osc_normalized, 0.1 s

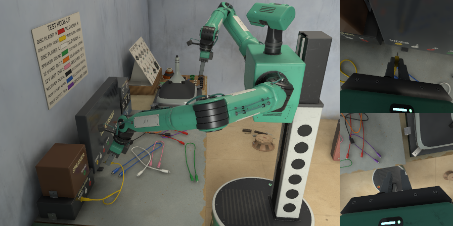R 373 -197 270, 15 0 -99, 0 -100 0, 22. L 740 388 70, 49 0 -87, 0 -100 0, 10. Base. Camera 357 1402 809, 11 -89 -44, -99 -11 -2

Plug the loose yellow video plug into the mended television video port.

[0.000, 0.000, 0.000, 0.000, 0.000, 0.000, 0.60, 0.038, 0.002, 0.001, 0.000, 0.000, 0.000, 0.99, 0.000, 0.000, 0.000]
